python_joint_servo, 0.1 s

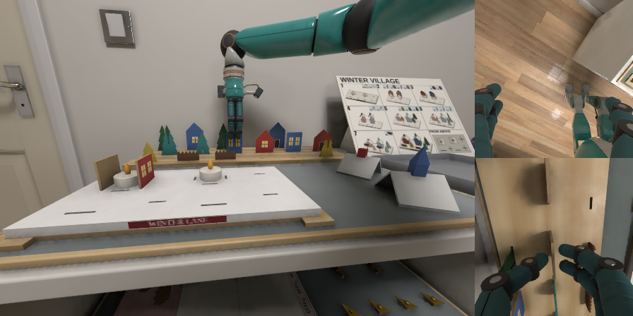R joints 110 76 -72 83 101 -94 -119, 571 -317 80, -6 4 -100, -88 47 7, 13, tips 0 -16 146, 12 14 147, -12 14 147. L joints 130 96 -73 115 -64 104 -38, 423 303 211, 0 0 -100, 0 -100 0, 126, tips 0 75 145, 12 -74 147, -12 -74 147. Torso joints 356. Base. Head -34 14. Camera 169 -53 127, 80 -55 -25, -57 -82 0
right.servo_j([1.916, 1.325, -1.253, 1.446, 1.764, -1.645, -2.077])
right.gripper.move(0.013)
right.move_thumb(0.000, -0.016, 0.146)
right.move_index(0.012, 0.014, 0.147)
right.move_middle(-0.012, 0.014, 0.147)
left.servo_j([2.260, 1.671, -1.266, 2.002, -1.124, 1.809, -0.671])
left.gripper.move(0.126)
left.move_thumb(0.000, 0.075, 0.145)
left.move_index(0.012, -0.074, 0.147)
left.move_middle(-0.012, -0.074, 0.147)
torso.move(0.356)
base.move(0.000, 0.000, 0.000)
head.move(-0.601, 0.249)

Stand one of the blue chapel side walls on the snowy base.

right.servo_j([1.915, 1.325, -1.252, 1.444, 1.764, -1.644, -2.078])
right.gripper.move(0.011)
right.move_thumb(0.000, -0.013, 0.146)
right.move_index(0.012, 0.012, 0.147)
right.move_middle(-0.012, 0.012, 0.147)
